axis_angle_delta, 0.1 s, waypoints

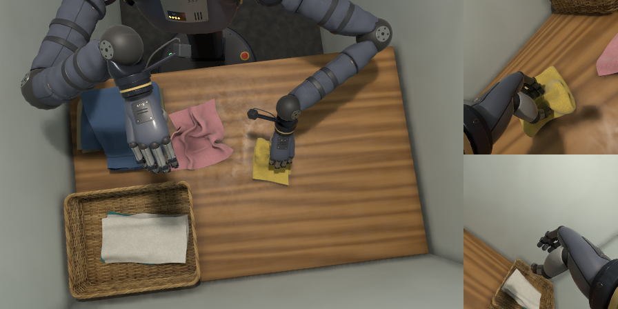R 537 7 482, 47 14 -87, 83 25 50, 40, tips 15 19 124, 21 74 126, 4 74 126, -12 75 122, -27 76 109. L 486 275 41, 2 0 -100, -100 5 -2, 35, tips 15 -22 124, 21 -71 126, 4 -72 126, -12 -72 121, -28 -74 109. Base. Camera 604 134 1169, -10 0 -100, -2 100 0

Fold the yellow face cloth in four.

right position: 0.0 0.0 0.0; gripper: 4.1; thumb: 0.0 -0.1 0.0; index: 0.0 0.0 0.0; middle: 0.0 0.0 0.0; little: 0.1 0.0 0.0
left position: 0.3 0.0 0.0; gripper: 4.3; thumb: 0.0 0.5 0.0; index: 0.0 -0.7 0.0; middle: 0.0 -0.6 0.0; ring: 0.0 -0.6 0.0; little: 0.0 -0.7 0.0
base: 0.0 0.0 0.0
